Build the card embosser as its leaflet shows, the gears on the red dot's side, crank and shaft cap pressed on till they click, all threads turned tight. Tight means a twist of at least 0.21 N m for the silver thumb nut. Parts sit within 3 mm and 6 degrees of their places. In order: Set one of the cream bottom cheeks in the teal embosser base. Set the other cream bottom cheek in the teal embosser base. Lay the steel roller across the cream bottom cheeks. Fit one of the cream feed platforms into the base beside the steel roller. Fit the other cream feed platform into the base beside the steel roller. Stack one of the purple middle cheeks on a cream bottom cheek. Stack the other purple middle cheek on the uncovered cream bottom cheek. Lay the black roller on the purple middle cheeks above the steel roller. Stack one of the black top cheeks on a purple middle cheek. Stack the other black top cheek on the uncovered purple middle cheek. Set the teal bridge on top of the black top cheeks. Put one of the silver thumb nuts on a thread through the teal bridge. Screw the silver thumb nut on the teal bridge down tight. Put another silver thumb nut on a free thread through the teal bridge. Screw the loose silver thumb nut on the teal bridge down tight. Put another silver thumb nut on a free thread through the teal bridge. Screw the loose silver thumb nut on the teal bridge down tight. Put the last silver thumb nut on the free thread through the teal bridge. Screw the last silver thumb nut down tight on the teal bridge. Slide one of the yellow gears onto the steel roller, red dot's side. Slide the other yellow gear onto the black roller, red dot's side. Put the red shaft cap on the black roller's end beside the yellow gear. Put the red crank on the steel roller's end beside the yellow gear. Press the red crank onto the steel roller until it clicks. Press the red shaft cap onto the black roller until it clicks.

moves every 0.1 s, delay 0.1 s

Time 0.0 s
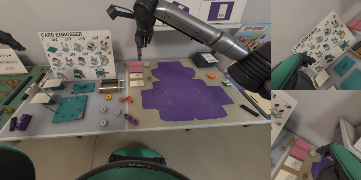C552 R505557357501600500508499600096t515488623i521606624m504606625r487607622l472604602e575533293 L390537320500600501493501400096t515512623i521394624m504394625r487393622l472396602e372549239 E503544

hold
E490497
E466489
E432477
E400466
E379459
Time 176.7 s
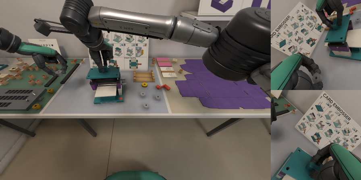C546 R463552339501600500493500600010t515533624i525558625m506558626r490542556l478541551e547513291 L413555336500600500439500421019t515471624i523438625m506436625r490457556l478458551e371529241 E500532

R501504500
R500504500
R500504500
R500504500
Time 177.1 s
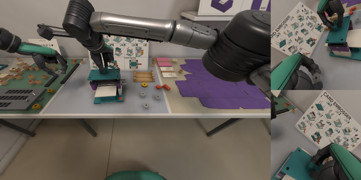C546 R463554339501600501494499600010t515533624i525558625m506558626r490542556l478541551e547513291 L413555336500600500439500421019t514471624i523439625m506436625r490457556l478458551e371529241 E500532

R500504499
R500505499
R500505500
R500505500t504529488i496485494m499484492r500501500
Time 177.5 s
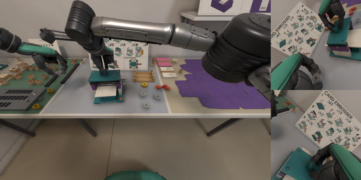C546 R463557339501600501493499600010t515533624i525558625m506558626r490542556l478541551e547514292 L413555336500600500439500421019t514471624i523439625m506436625r490457556l478458551e371529241 E500532

Lt501484495i500506498
hold
hold
hold
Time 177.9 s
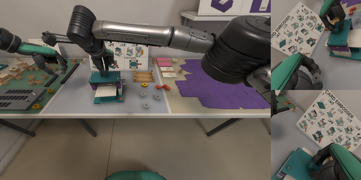C546 R463558339501600501493499600010t515533625i523558625m505558626r490543556l478541551e547515292 L413555336500600500439500421019t515471624i524439625m506436625r490457556l478458551e371529241 E500532

hold
R501500500
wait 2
Rt502515495i499493497m500492496
Rt500499500i500499500m500499500 Lt502483495
Ri500501500m500501500
Rt500499500i500502500m500502500
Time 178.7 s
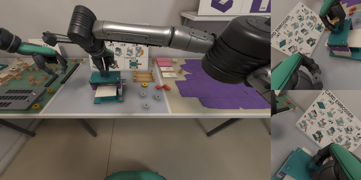C546 R463558339501600501493499600013t515531625i523558626m505558626r490543556l478541551e548515292 L413556336500600500439500421018t515471624i524439625m506437625r490457556l478458551e371529241 E500532

Rt500499500i500503500m500502500
Rt500498500i500503500m500503500
Rt500495500i500506500m500507500r500500503l500500502
Rt500497500r500499504l500499503
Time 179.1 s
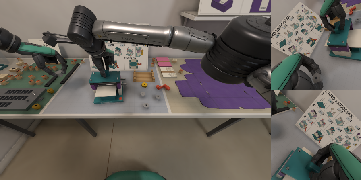C546 R464558339501600501493499600018t515529625i523562626m505561626r490543556l478541551e547515292 L413555336500600500439500421019t515471624i524439625m506437625r490457556l478458551e371529241 E500532

Rm501504500r500498507l501497504
Rt500501500l501498505
R501492499r500500503l500500503
R501479499500499500500r500500502l500500503
